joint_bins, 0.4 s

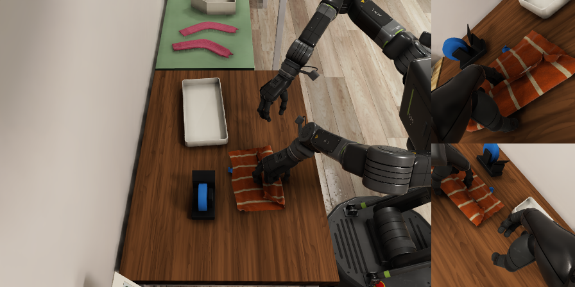R joints 130 53 -124 114 86 -40 41, 510 -164 89, -6 13 -99, 90 43 0, 40, tips 15 20 124, 24 74 125, 6 75 125, -10 41 66, -22 39 60. L joints 122 19 -126 106 62 -58 101, 541 53 15, -1 0 -100, -100 -3 1, 73, tips 15 -3 124, 24 -90 125, 6 -91 125, -10 -40 66, -21 -39 59. Torso joints 183. Base. Camera 746 867 1078, -2 -68 -74, -100 5 -1

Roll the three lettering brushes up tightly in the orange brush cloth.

128 128 128 128 128 128 128 105 128 128 128 128 128 128 128 128 128 128 128 128 128 128 128 128 128 128 128 128 128 128 105 128 116 128 128 141 128 128 141 128 128 128 128 128 128 128 128 128 128 128
